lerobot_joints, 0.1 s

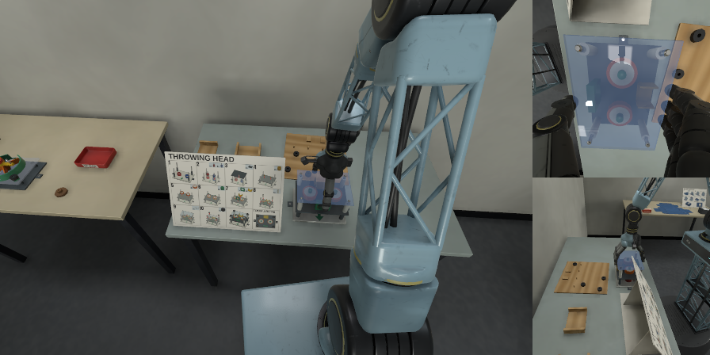R joints 5 26 -6 129 7 25 -5, 538 -88 959, -1 0 -100, 98 -20 -1, 145, tips 0 -87 177, 30 81 179, 0 81 178, -30 81 179. Torso joints 569. Base. Camera 15 194 1714, 61 -8 -79, -12 -99 0
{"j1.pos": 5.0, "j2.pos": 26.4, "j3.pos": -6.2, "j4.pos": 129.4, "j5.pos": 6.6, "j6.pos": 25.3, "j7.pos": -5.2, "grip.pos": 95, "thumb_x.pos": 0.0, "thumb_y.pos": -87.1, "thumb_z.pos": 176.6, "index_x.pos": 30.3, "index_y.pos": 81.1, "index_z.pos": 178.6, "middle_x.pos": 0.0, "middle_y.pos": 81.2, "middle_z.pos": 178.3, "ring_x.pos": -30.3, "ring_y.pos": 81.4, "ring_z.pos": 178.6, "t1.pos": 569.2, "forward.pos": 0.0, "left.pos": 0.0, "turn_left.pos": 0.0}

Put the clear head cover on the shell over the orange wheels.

{"j1.pos": 5.3, "j2.pos": 27.6, "j3.pos": -5.9, "j4.pos": 129.4, "j5.pos": 6.8, "j6.pos": 23.9, "j7.pos": -5.5, "grip.pos": 86, "thumb_x.pos": 0.0, "thumb_y.pos": -66.4, "thumb_z.pos": 181.7, "index_x.pos": 30.3, "index_y.pos": 68.6, "index_z.pos": 181.4, "middle_x.pos": 0.0, "middle_y.pos": 68.6, "middle_z.pos": 181.1, "ring_x.pos": -30.3, "ring_y.pos": 69.8, "ring_z.pos": 181.4, "t1.pos": 569.3, "forward.pos": 0.0, "left.pos": 0.0, "turn_left.pos": 0.0}
